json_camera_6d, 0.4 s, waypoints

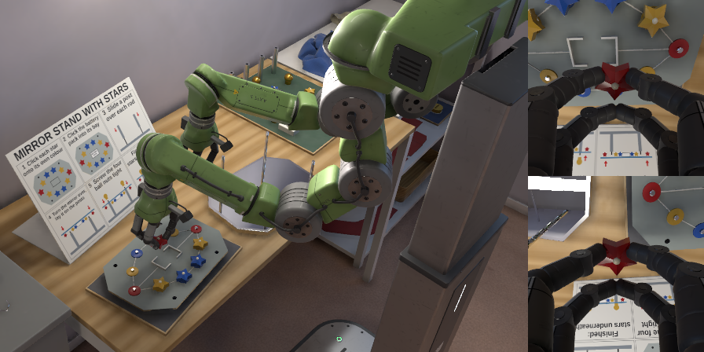R -168 -18 1567, -16 72 67, -55 50 -67, 15, tips 18 -15 145, 18 17 146, -18 5 142, -18 -5 142. L -247 137 1438, -16 72 67, -55 50 -67, 15, tips 18 15 146, 18 -17 146, -18 -4 141, -18 5 141. Base. Camera 1172, 8 -77 -64
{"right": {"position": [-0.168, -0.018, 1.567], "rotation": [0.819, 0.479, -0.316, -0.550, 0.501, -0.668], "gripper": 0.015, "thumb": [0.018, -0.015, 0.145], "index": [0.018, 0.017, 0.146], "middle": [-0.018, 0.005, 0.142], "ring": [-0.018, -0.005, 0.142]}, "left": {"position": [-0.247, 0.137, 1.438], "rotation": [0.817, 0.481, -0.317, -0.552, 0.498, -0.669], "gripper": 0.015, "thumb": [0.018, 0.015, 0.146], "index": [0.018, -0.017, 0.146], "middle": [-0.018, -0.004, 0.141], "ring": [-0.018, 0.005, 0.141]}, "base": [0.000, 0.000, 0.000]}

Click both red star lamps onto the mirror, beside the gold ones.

{"right": {"position": [-0.167, -0.018, 1.566], "rotation": [0.819, 0.478, -0.316, -0.550, 0.501, -0.668], "gripper": 0.000, "thumb": [0.018, 0.014, 0.129], "index": [0.018, -0.025, 0.121], "middle": [-0.018, -0.023, 0.123], "ring": [-0.018, 0.023, 0.123]}, "left": {"position": [-0.247, 0.137, 1.437], "rotation": [0.817, 0.481, -0.318, -0.552, 0.497, -0.669], "gripper": 0.000, "thumb": [0.019, -0.015, 0.129], "index": [0.019, 0.025, 0.120], "middle": [-0.018, 0.023, 0.122], "ring": [-0.018, -0.022, 0.122]}, "base": [-0.031, 0.023, 0.060]}
